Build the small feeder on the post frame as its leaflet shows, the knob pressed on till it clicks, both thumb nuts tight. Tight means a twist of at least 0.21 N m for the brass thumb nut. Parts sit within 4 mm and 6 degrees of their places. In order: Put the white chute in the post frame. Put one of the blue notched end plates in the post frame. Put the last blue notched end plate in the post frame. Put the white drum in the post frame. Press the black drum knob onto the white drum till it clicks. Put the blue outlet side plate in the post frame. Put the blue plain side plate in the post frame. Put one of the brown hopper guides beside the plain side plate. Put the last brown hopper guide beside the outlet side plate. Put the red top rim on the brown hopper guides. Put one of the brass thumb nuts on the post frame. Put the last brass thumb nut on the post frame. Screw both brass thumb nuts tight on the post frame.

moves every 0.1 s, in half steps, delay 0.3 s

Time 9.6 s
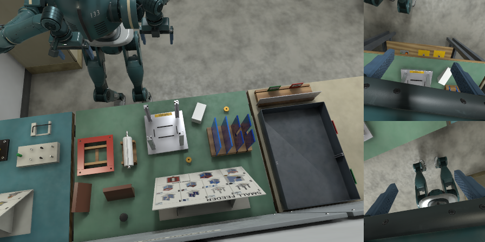C570 R392716402500600499400500499110e325694407 L474729432501600499600499502110e509689496

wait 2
L502500501
L504502500499498502500
L507504499497496505500
L510506498495494506500
L512508497495492506500
L512510497496492509500e514534507
L513512495495492511500e518542504
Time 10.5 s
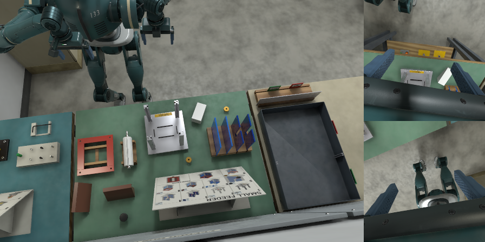C570 R392716402500600499400500499110e325694407 L474729432499600499600501504110e510691497

L514514493495492511500e519548502
L511516492495494511500e520550500
L508518488494494513500e519552493
L505520485494496513500e519554489
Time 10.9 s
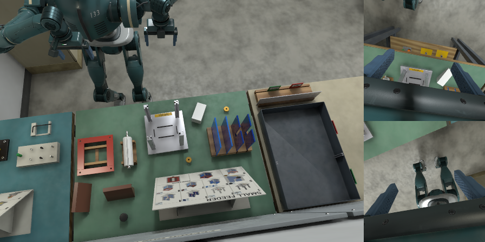C570 R392716402500600499400500499110e325694407 L477731432493600495599508509110e513698499

L500522480495496511500e518554484
L496522476496498509500e519556474
L492520474496500509500e516552466
L488518470497502507500e513544458
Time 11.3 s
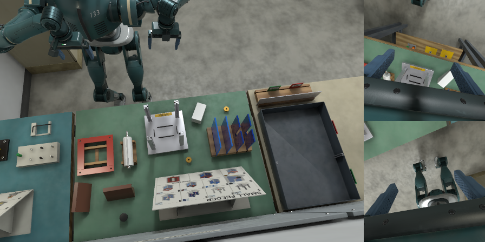C570 R392716402500600499400500499110e325694407 L479735429484598490598517513110e517709498

L482516467496504505500e512538455
L479514466496506503500e510532450
L478510467496506498500e508522446
L476506467495506496500e504514444
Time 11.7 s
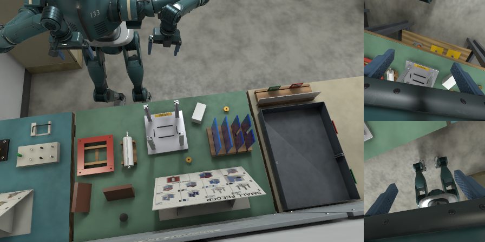C570 R392716402500600499400500499110e325694407 L478739424477596487596525513110e520719491

L474502466496508494500e500506443
L476500467495508491500e496498443
Re497498501 L478498467495506487500e496488447
L481494471496504485500e493480453
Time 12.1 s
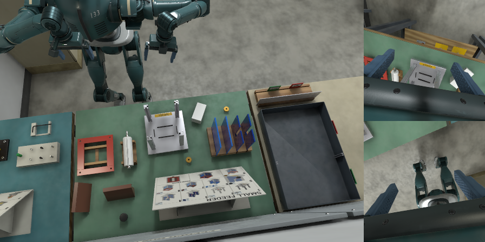C570 R392716402500600499400500499110e325694407 L473741417477596485597524508110e522724480

L482488472495504482500e492472452
L484486473493504481500e489466457
L489490477494502484500e490470469
L494488480494500484500e491468476
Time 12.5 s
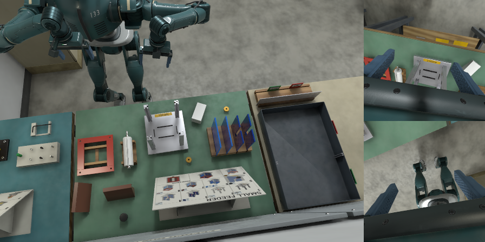C570 R392716402500600499400500499110e325694407 L469741410483597484598518503110e521723469

L497488483494500484500e491470481
L497488488495498487500e492472485
L498490490496498489500e493478488
L500490491496498489500e494478490
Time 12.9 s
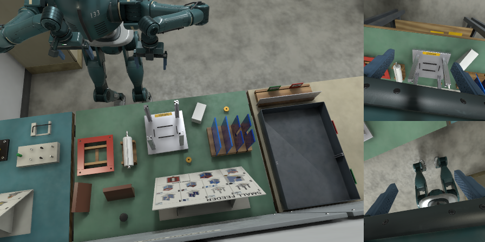C570 R392716402500600499400500499110e325694407 L466739405495598480600505501110e519716462

L502492492497500492500e495482496
L502494496498500495500
hold
hold
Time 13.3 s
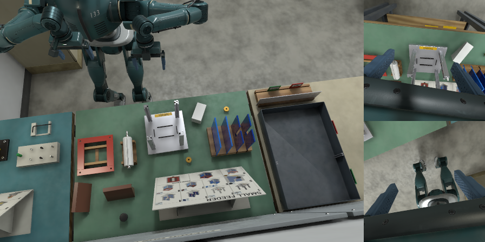C570 R392716402500600499400500499110e325694407 L466736403504597477600496502110e517711459

hold
B501502500
B503505501
B505509502
B508514504
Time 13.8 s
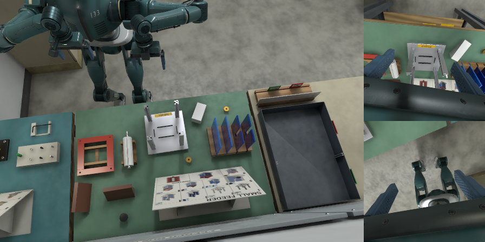C570 R392716402500600499400500499110e325694407 L466736402507597477600494502110e517710459

B510518505
B513522505
B514526506
B516529507
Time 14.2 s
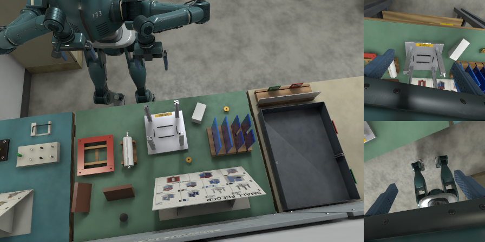C570 R395716400500600499400500498110e328694405 L470735401507597477600494503110e520710457

B518532507
B520534508
B520536508
B521538509
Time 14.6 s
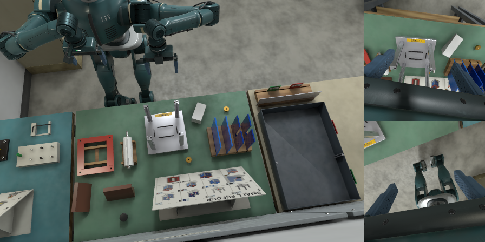C570 R408716395500600499400500496110e340694398 L482735397507597477600494505110e531710454

B521539509
B522539510
B522540510
B523540509
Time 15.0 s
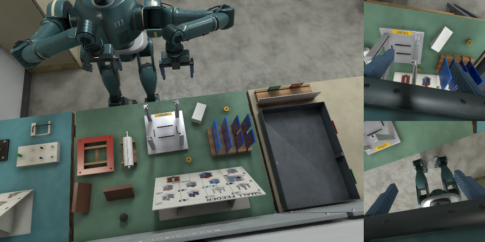C570 R425716387500600499400500494110e358694389 L499736391508597477600494507110e547710450

B522539509
B521538509
B520536508
B519534508
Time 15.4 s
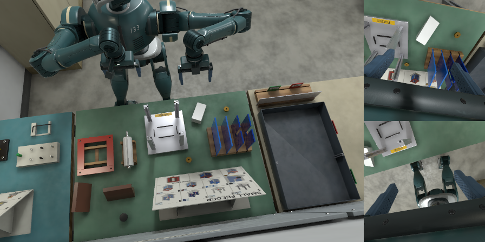C570 R445716379500600499400500491110e377694379 L519736385508597477599494510110e565710445

B517530507
B515528507
B514525506
B512521505
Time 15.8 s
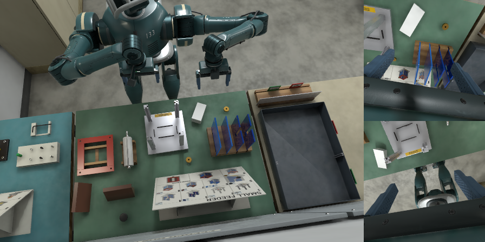C570 R463716373500600499401500489110e395694371 L537736380509597477599494512110e582710441

B510516504
B507512503
B504508502
hold
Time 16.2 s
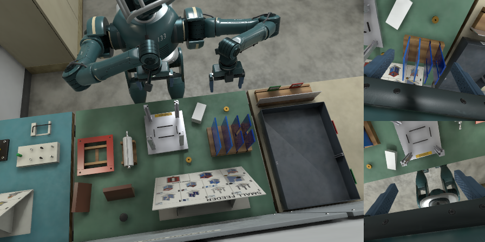C570 R476716368500600499401500487110e408694365 L549736377509597477599494514110e593710439

hold
hold
hold
hold
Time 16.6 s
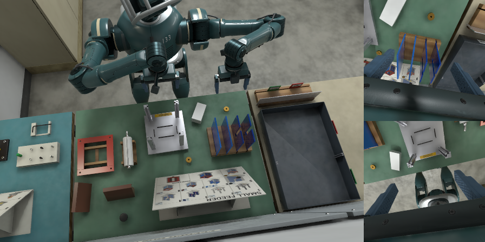C570 R480716367500600499401500486110e413694364 L554736376509597478599494515110e597710439

R475506487499506502500e468488506 L485524498503504499466
R447512471497512501500e433476512 L464550494507510500500
R416516457496520500500e400466524 L443578490512520500500
R398520448493526500500e386460539 L431596490515528502500
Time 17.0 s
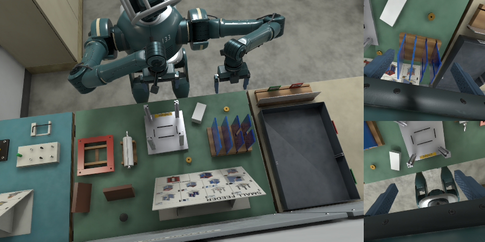C570 R480716367500600499401500486110e412694364 L553736377509597478599494515110e597710439

R390522442493530500500e385468548 L425606491519534503500
R388522441493534500500e396492541 L424606490521536504500
R387522439491538499500e407516531 L425604488520534506500
R389522440489542498500e415528527 L429598488515530507500
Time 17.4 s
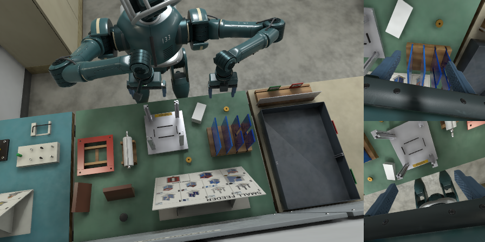C570 R465719359499600496400499500110e394688368 L543750374507598484600493502082e595709431

R391522441489544498500e421530528 L442582492510524506500
R390522442489546498500 L457560494507516504500
R388522441488546497500 L476534497
R389522440488544497500
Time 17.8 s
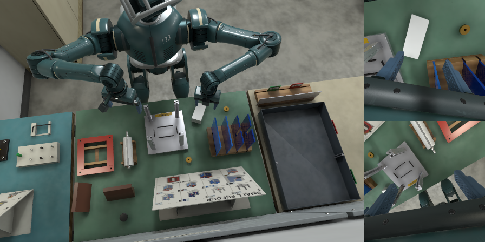C570 R441724346499599490404501526110e374689376 L528772372502600497597497477076e589711414

R389522440489540495500 L500500500
R389522440489536495500e453530534
R390522442490532496500
R393520444492528497500
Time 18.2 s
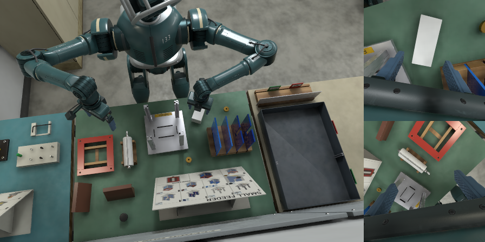C570 R418729334497599483417507555110e359697382 L522780371500600500595500470076e586714408

R413518455494520498500
R437514465495514497500
R467506481
R488502493497502501500
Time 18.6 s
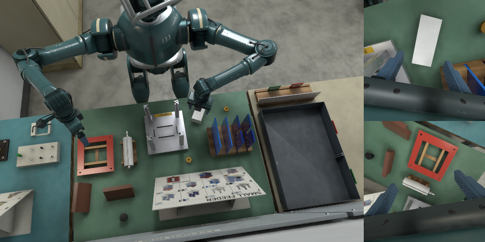C570 R395733322496597478433514573110e351703388 L522780371500600500595500470076e586714408

hold
hold
L498524499502500501500
L499550497
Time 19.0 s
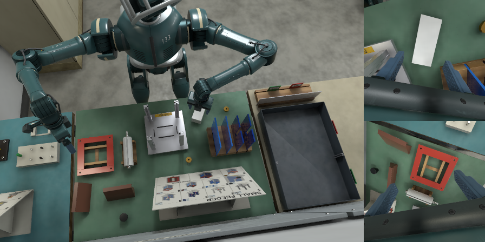C570 R386735318496597476438517577110e349706390 L522780371500600500595500470076e586714408

L500568500
L500568500
L499560502
L500542500500502500500
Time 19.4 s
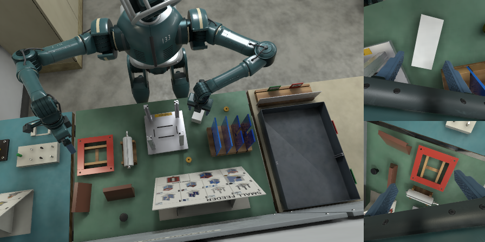C570 R386736318495597475438516577110e349706390 L522785371500600500595500470076e586716407

L500524500e496504495
Re500498500
hold
R500498500 L499498502500500500460
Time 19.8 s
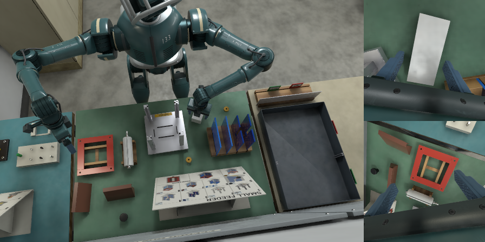C570 R386736318495597475438516577110e349706390 L522797371500600501595500470076e585722405

L499502502500500500460
L500500500500500500460
L500500500500500500460
L500500500500500500460
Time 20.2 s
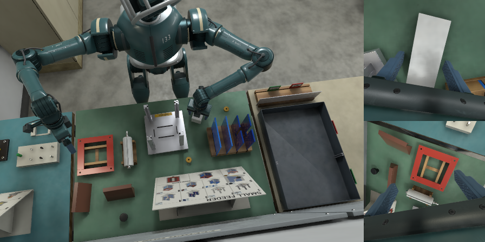C570 R386735318495597475438516577110e349705390 L522798371500600501595500469071e585720404

L500500500500500500490
L500500500500500500490
L500500500500500500490
hold
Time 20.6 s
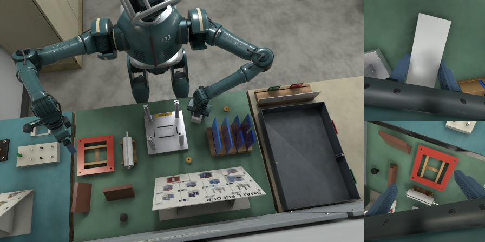C570 R386735318495597475438516577110e349705390 L522798371500600501595500469049e585721404

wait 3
L500472500500496500500
L501440498500490500500
L498404496500480500500
L497386498501470498500
L492376497501460498500
L488374497501454498500
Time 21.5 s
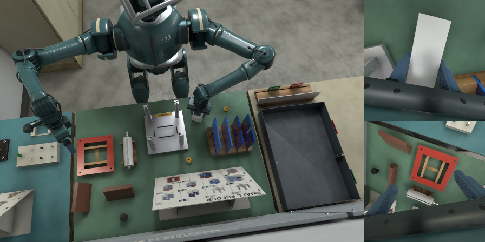C570 R386735318495597475438516577110e349705390 L522790371500600501597501474049e585718405

L483376494501446498500e482438503
L478378491501438498500e474430500
L471384486500430500500
L463396484500426500500
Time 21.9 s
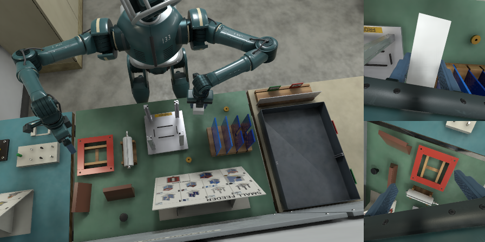C570 R386735318495597475438516577110e349705390 L520765370500600501600500503049e585709408

L455410478501422498500
L449422472499422497500e442440480
L441438465498420499500e434442477
L434454458498420499500e427450473
